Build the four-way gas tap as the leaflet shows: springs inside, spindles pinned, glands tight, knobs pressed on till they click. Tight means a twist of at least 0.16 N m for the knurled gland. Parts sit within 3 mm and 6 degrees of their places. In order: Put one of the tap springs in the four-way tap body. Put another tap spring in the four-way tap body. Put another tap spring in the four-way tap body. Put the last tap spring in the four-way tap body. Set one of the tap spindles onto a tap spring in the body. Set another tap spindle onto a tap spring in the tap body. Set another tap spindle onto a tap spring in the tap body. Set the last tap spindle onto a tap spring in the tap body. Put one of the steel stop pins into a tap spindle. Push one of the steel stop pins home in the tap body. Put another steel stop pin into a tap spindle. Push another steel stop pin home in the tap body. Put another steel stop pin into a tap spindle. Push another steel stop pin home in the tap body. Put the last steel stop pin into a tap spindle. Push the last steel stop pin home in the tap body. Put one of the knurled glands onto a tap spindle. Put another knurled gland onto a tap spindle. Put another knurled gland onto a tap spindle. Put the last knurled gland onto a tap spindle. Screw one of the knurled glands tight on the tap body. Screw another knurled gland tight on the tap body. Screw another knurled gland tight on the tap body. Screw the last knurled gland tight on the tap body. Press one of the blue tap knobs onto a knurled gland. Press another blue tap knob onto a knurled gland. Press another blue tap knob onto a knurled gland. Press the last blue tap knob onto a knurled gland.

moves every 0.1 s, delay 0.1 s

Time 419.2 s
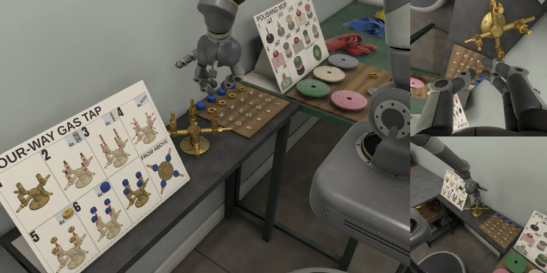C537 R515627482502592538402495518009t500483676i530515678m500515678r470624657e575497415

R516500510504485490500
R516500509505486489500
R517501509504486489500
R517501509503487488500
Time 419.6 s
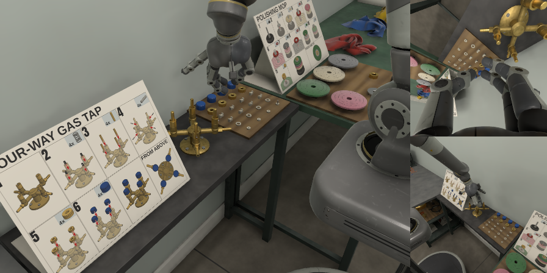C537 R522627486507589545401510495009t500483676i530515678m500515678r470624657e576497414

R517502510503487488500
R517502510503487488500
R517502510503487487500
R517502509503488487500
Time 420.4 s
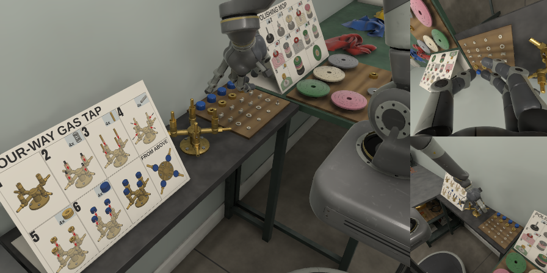C537 R538629495520581556422548459009t500483676i530515678m500515678r470624657e573499417

R513504508501488487500
R513504507501489487500
R512504506501488486500
R509505505501488486500
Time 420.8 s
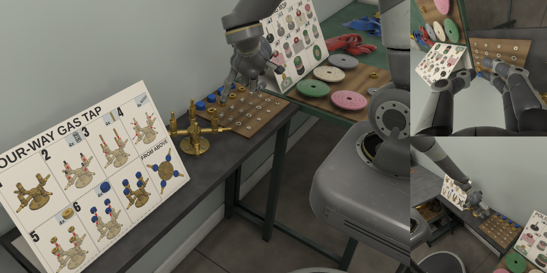C537 R544631499526575561443562447009t500483676i530515678m500515678r470624657e571500419

R509505505500489486500
R508506505500489486500
R507507504500488486500
R507508504500489486500e491508511
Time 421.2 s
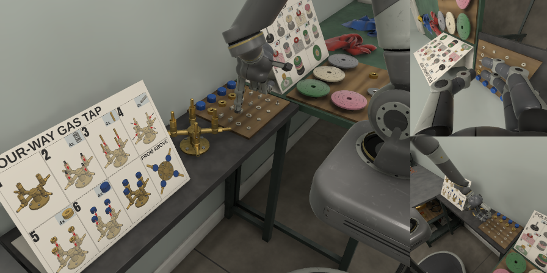C537 R548633501530569566468572438009t500483676i530515678m500515678r470624657e566502422

R506509504499489486500
R506510503499490486500
R504506501500494491500
hold
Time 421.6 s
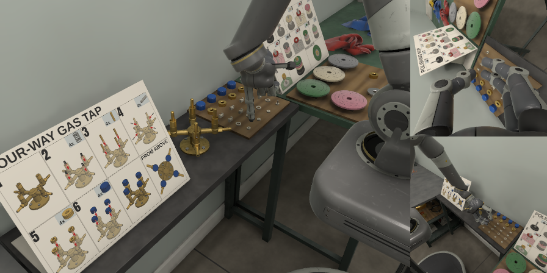C537 R551637503533564570494575434009t500483676i530515678m500515678r470624657e562506426

hold
R502505501500496494500
R504510503499491487500
R505513504499490485500
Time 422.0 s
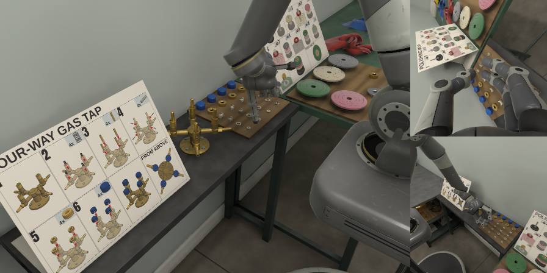C537 R551639503534561571503575434009t500483676i530515678m500515678r470624657e559508428

R505512503499490485500
R504512501499490485500
R503513501500490486500
R503512501500491487500
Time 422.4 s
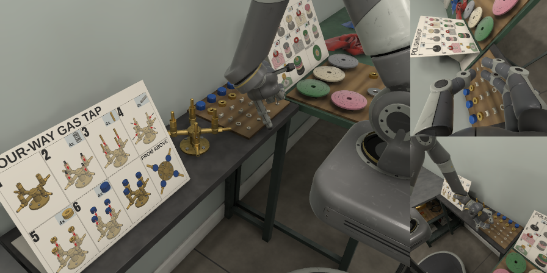C537 R553644505536554576531570435009t500483676i530515678m500515678r470624657e551514432

R502510501499492489500
R502507500499494492500
R501505500500496495500
R500502501500498497500
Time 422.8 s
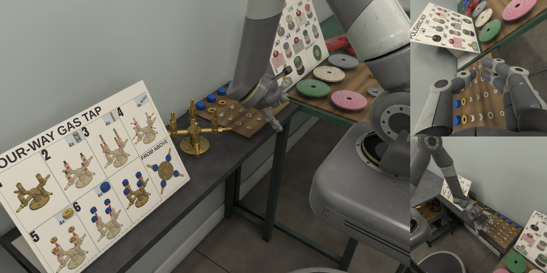C537 R554648505535550579548563439009t500483676i530515678m500515678r470624657e545519433

R500500500
hold
R500500500
Ri500501501m500501500
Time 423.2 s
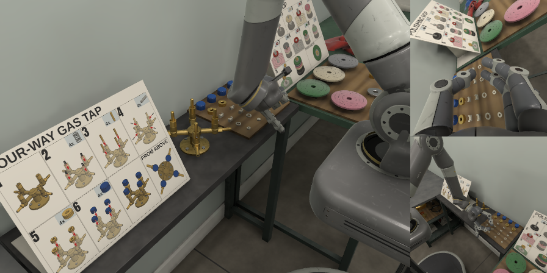C537 R554648505535549580550562440009t500483676i530515678m500515678r470624657e545519433

Rt500489504i500516505m500511503
Rt500470508i500550507m500535507
Rt500440505i500578497m500559504
Rt500438499i500585480m500560498
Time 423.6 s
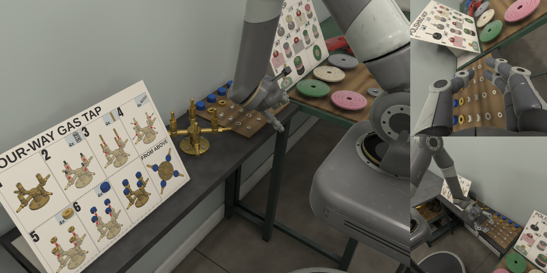C537 R554648505535549580550562440044t500467681i530543686m500535684r470624657e545519433

Rt500448493i500558478m500545493
Rt500472492i500530484
Rt500486494i500516489
Rt500494497i500511491
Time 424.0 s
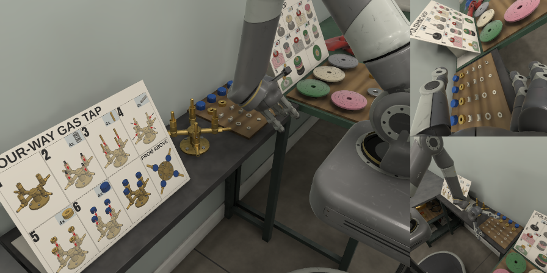C537 R554648505535549580550562440152t500411678i530615665m500588679r470624657e545519433

R501500500t500501498i500508493m500497499
R502501502500498497500t500511499m500489499
R505503505500496494500m500489500
R507505507500494491500t500511500m500489500
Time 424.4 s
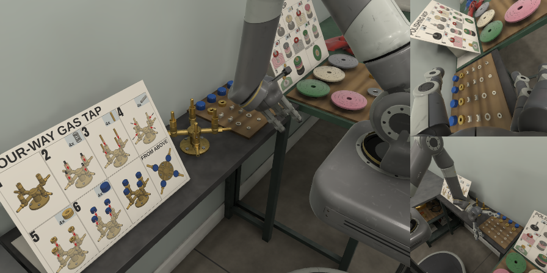C537 R555649506535548580553561441143t500415676i530624657m500582678r470624657e544520434

R509506509500492489500t500508500m500488500
R510507510501491488500t500508500m500489500
R510507509501491488500t500506500m500489500
R510507509500491488500t500506500m500489500
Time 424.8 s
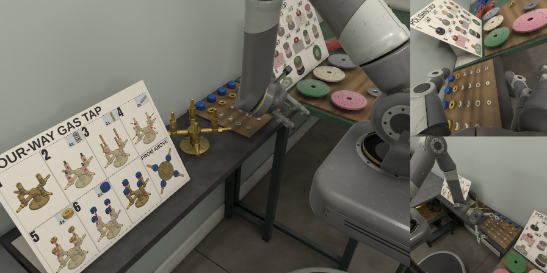C537 R559651510533541585570550449120t500425676i530624657m500569678r470624657e538527436

R510507510500491488500t500507500m500489500
R510507510500491488500t500508500m500489500e490517508
R510506510500491487500t500508500m500488500
R511506510501491487500t500509500m500488500
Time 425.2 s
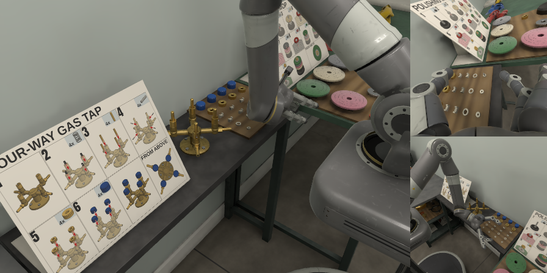C537 R563654515528536589584535459100t500432676i530624657m500556678r470624657e533534439

R509507509501491488500t500509500m500488500
R508508509500492489500t500509500m500488500
R508509509500492489500t500509500m500488500
R506511509500493490500t500509500m500488500
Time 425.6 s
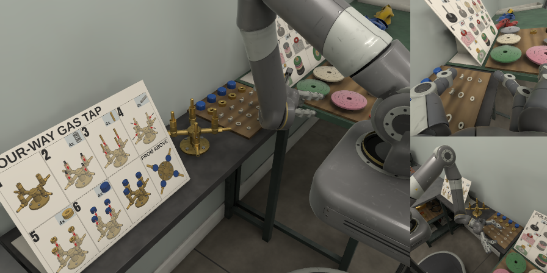C537 R567657520522531593594518471077t500442677i530624657m500542678r470624657e527543441

R503512509500494491500t500509500m500488500
R501514509500494492500t500511500m500487500
R500515509500495493500t500511500m500487500
R499513507500496494500t500512500m500488500e495520506
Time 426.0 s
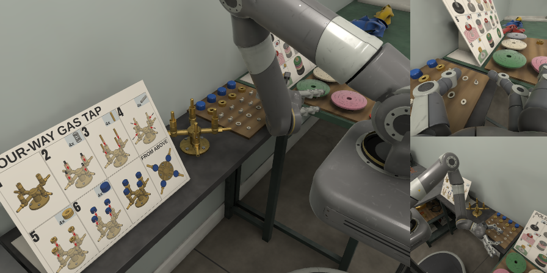C537 R569663524517528594598505481052t500452677i530624657m500527678r470624657e523554443

R499511506500496495500t500513499m500494499
R499509504500497497500t500513499m500495499
R499507502500498498500t500513500
R500503501t500512500m500498500
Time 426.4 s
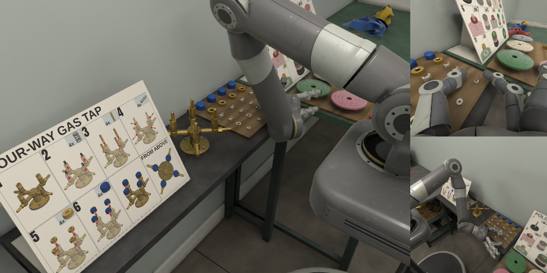C537 R568668526514527595599498486029t500466676i530624657m500518678r470624657e521560444

Rt500512500
Rt500502499m500497499
Rt500505498i500497503m500490497r500498502
Rt500502500i500501500m500501500r500500499
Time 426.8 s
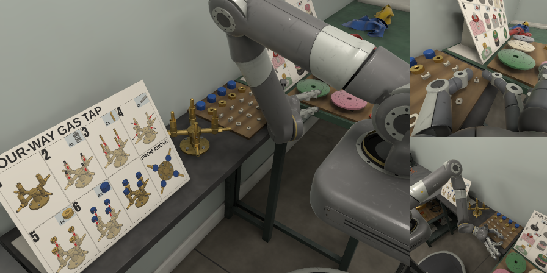C537 R568668526514527595599498487017t500476676i530624657m500516677r470624657e521561444

Rt500506499i500498502m500495499r500499501
Rt500500501i500501499m500505502r500501499
Rt500501500m500499500
Rt500505498i500496503m500493497r500499500
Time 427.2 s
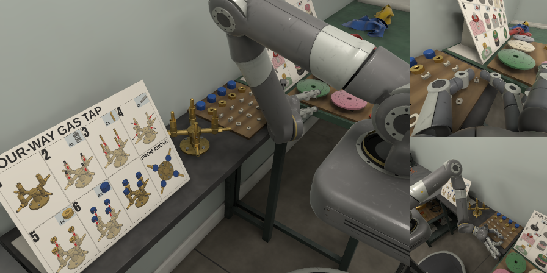C537 R568668526514527595599498487012t500479675i530624658m500514677r470622659e521560444

Rt500502501i500501499m500503501r500503497
R500501500t500501501
R500502500r500505496
R500503501r500505496
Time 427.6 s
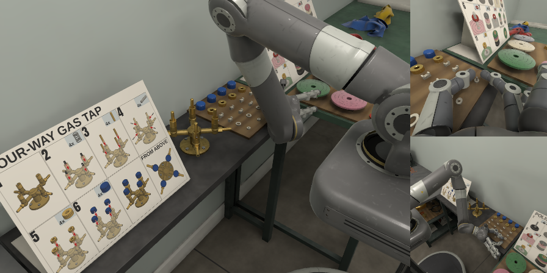C537 R568669526514527595599498487012t500481676i530624657m500516678r470622660e521561444

R499504501
R499504501r500501499
R500504501r500501499
R500504500
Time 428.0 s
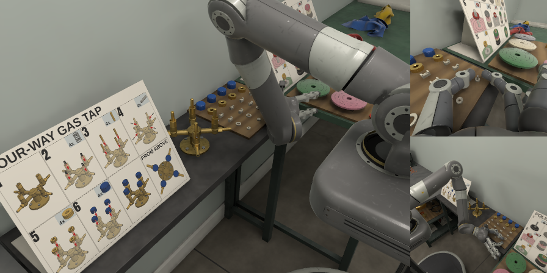C537 R568671527514527595599498487013t500480676i530624657m500517678r470623659e521563445

R500503500r500502498
R500502500
hold
R500501501
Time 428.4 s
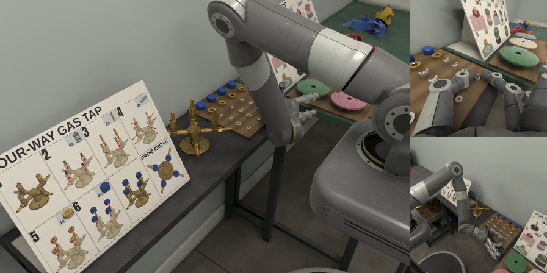C537 R568672527514527595599498487013t500480676i530624657m500517678r470623659e520564445

Rr500503497
R500500500
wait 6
R500500501
R499501501
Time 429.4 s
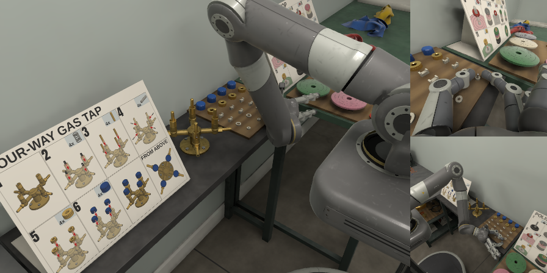C537 R568672527514527595599498487013t500480676i530624657m500517678r470622659e520564445

hold
R500500500
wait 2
Rt500505500m500496500r500502498
Rt500506500m500495500
Rm500495500
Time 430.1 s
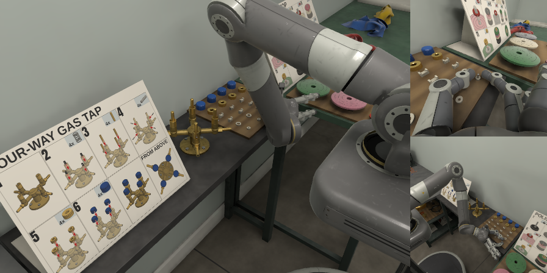C537 R568672527514527595599498487010t500482676i530624657m500515678r470622659e520564445

Rt500506500m500495500
Rt500506500m500495500
Rt500503500m500498500
Rt500503498i500499501m500495497r500502498
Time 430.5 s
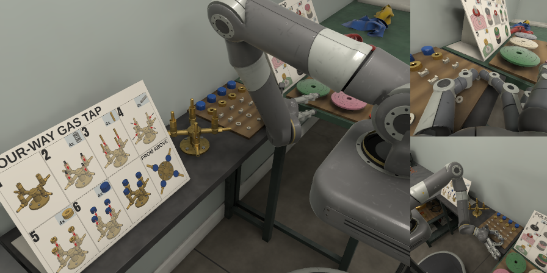C537 R567672527514527595599498487001t500487677i530624657m500511679r470621660e520564445

Rt500505497i500494505m500490495r500499501
Rt500507496i500493506m500488494r500494504
Ri500492506r500492506
Rt500507497i500492506r500492506
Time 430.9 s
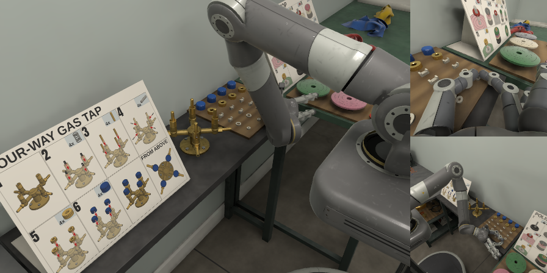C537 R567672527514527595599498487000t500488676i530619662m500510678r470617663e520564445

Ri500492506m500489496r500492505
Ri500492505r500492505
Ri500492505r500492505
Ri500492505r500492505
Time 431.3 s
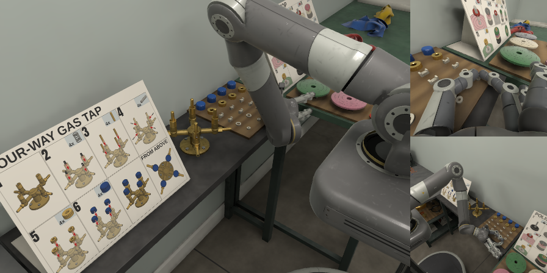C537 R567672527514527595599498487000t500488676i530609668m500510678r470607670e520564445

Ri500492505r500492504
Ri500492505
Ri500492504r500496502
Rr500496502
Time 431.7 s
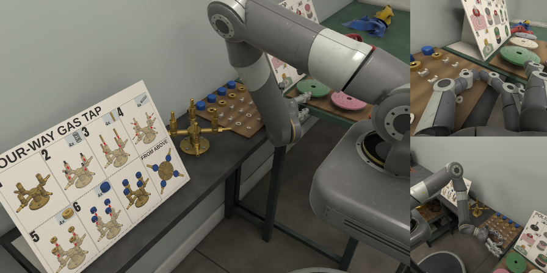C537 R567672527514527595599498487000t500488676i530600674m500510678r470599675e520564445

hold
Ri500497501
R500499500
hold
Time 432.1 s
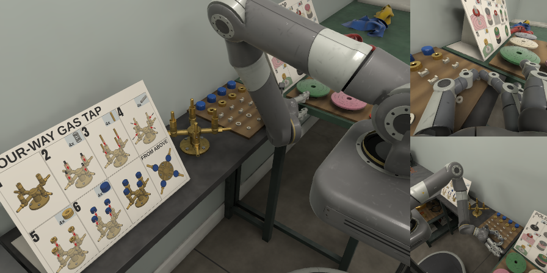C537 R567672527514527595599498487000t500488676i530595676m500510678r470596676e520564445

R500498500
R500497500
hold
hold
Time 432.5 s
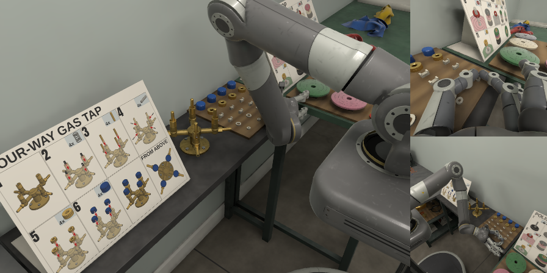C537 R567671527514527595599498486000t500488676i530594676m500510678r470595676e521563445

hold
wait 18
R500498500
R501496500
R500495499
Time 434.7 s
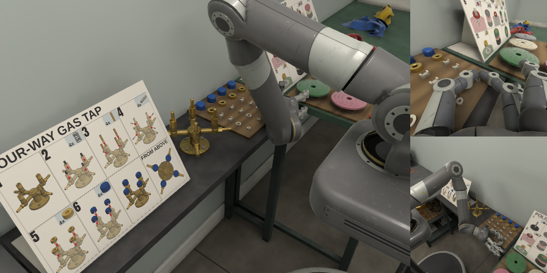C537 R568670527514527595599498487000t500488676i530594676m500510678r470595676e521562445

R499494499
R499493499
R499494499
R499497499
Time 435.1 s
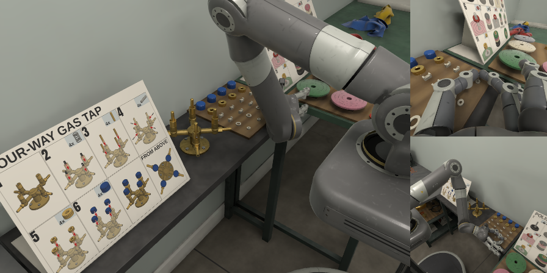C537 R567668527514527595599498487000t500488676i530594676m500510678r470595676e521560443

hold
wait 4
R500499500
hold
R500500500
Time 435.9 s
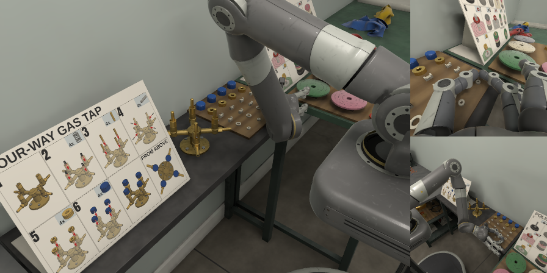C537 R567667527514527595599498486000t500488676i530594676m500510678r470595676e521559443

R499498499499501500500
R497492498497502500500e508480498
R494485496494503501500
R490480493491504502500
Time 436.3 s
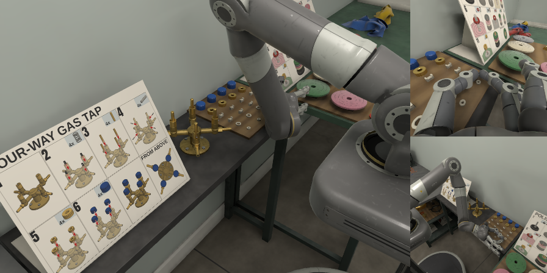C537 R566665526516530594599497485000t500488676i530594676m500510678r470595676e524551442

R486476491489504504500
R484477490488503505500
R482480490488501505500
R480483489488500505500
